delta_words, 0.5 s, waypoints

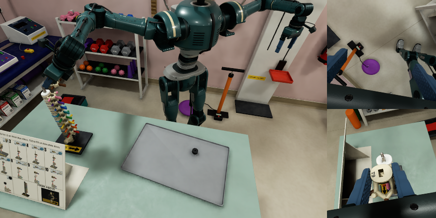R -432 424 568, -69 71 9, 13 0 99, 34. L 731 474 1015, 0 100 -1, -87 0 -49, 110. Base. Camera 840, 2 70 71, 100 -2 0

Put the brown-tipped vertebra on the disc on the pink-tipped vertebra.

R left 24 up 4 away 5 cw 3 tipleft 1 close 7 L right 0 B500500500
